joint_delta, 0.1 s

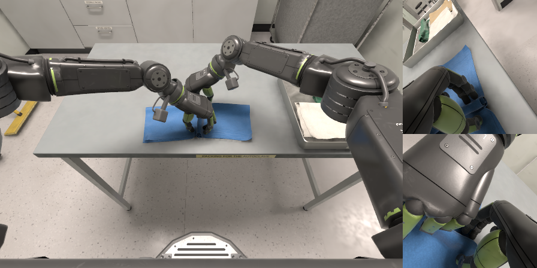R joints 83 13 -98 55 123 -56 -63, 563 14 836, 1 2 -100, -3 100 2, 32, tips 14 16 124, 23 64 126, 6 61 126, -10 40 66, -21 39 59. L joints 90 28 -109 92 113 -39 -39, 461 6 836, 0 -1 -100, -3 100 -1, 25, tips 14 -23 124, 24 -64 125, 6 -63 125, -10 -40 66, -22 -39 59. Torso joints 372. Base. Head 0 55. Camera 96 0 1330, 57 0 -82, 0 -100 0

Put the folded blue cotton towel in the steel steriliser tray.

R499500500499500500498495t500499500i500493499m500494499r500500500l500500500 L499500500499500500499491t500494500i499505500m500505500r500500500l501500500 B500500500
